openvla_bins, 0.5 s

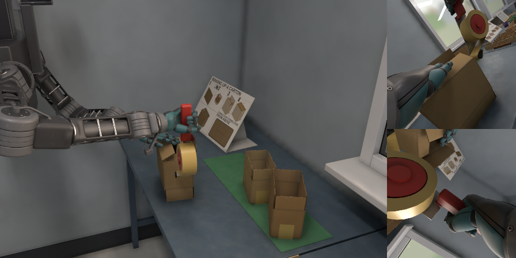R 34 -12 1189, 99 12 -4, 9 -39 91, 0, tips 33 67 102, 18 38 74, 5 35 69, -9 31 67. L -152 102 1478, 38 87 32, -91 29 30, 31, tips 55 -104 75, 27 -146 93, 4 -153 102, -18 -144 98. Base. Camera 1652, 1 -91 -41

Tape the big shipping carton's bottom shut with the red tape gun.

128 128 128 128 128 128 0 128 128 128 128 128 128 128 128 128 128 128 128 130 137 133 128 128 128 69 128 128 128 127 132 132 128 128 128 128 127 126 128 128 128
